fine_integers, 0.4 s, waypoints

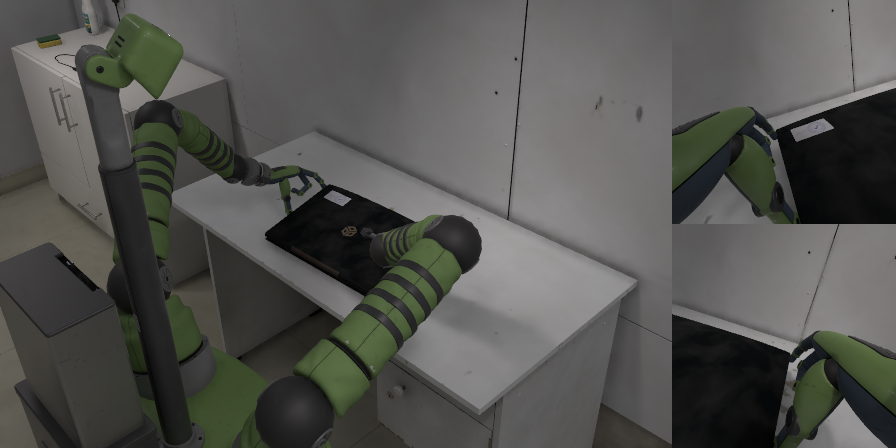R 746 159 43, 36 33 -87, 93 0 38, 88, tips 5 -29 139, 11 115 143, 6 33 81. L 726 546 45, 36 -32 -88, -93 -3 -37, 87, tips 9 28 140, 7 -113 142, 6 -34 81. Camera -406 -913 1158, 54 64 -54, 74 -67 -5
74586,15896,4298,20533,21941,7752,8777,471,-2871,13930,1080,11474,14257,630,3336,8119,72612,54553,4542,-20941,21587,-7660,8668,871,2822,14004,659,-11319,14182,638,-3371,8096

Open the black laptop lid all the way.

73630,17216,4548,20067,22165,8404,7197,2872,-1871,14330,3289,10081,14529,628,3335,8107,73320,52846,4532,-20334,21996,-8382,7136,3082,1970,14326,2957,-9960,14667,636,-3371,8084
